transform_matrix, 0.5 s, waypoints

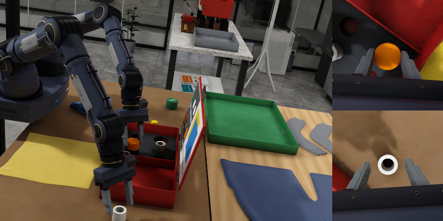R 529 -603 875, 26 -22 -94, -65 -76 0, 64. L 514 -248 891, 18 -29 -94, -86 -51 0, 47. Base. Camera 629 -1510 1573, -1 92 -39, 99 7 13
right matrix: 0.716 -0.648 0.259 0.529 -0.608 -0.761 -0.224 -0.603 0.342 0.003 -0.940 0.875; gripper: 0.064
left matrix: 0.484 -0.857 0.176 0.514 -0.806 -0.515 -0.293 -0.248 0.342 0.000 -0.940 0.891; gripper: 0.047
base: 0.000 0.000 0.000

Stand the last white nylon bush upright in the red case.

right matrix: 0.715 -0.648 0.260 0.530 -0.608 -0.761 -0.225 -0.603 0.344 0.003 -0.939 0.857
left matrix: 0.483 -0.857 0.177 0.514 -0.806 -0.515 -0.293 -0.247 0.342 -0.001 -0.940 0.884; gripper: 0.037
